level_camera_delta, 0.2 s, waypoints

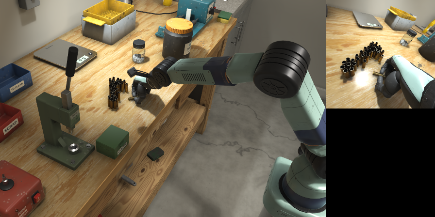R -42 737 919, -27 96 -8, -30 0 95, 1, tips 18 34 105, 19 56 107, 6 43 73, -10 40 65, -21 39 59. Camera 732, 6 64 77, 100 -9 0

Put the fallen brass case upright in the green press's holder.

R501504499500500500499t500504498i500496499m500500497r500500498l501500497
